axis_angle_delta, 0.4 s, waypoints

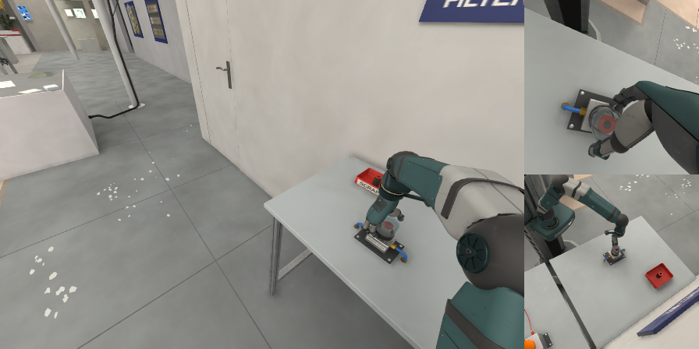R 585 71 93, 40 -45 -80, -53 60 -60, 77, tips 16 1 125, 22 93 125, 4 93 125. Base. Camera 16 215 626, 69 39 -61, 49 -87 0

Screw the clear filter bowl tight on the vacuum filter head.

position: -0.1 -0.3 -0.2; rotation: 0.00 0.00 1.00 46.8; gripper: 7.7; thumb: 0.0 0.1 0.0; index: 0.0 -0.1 0.0; middle: 0.0 0.0 0.0
base: 0.0 0.0 0.0
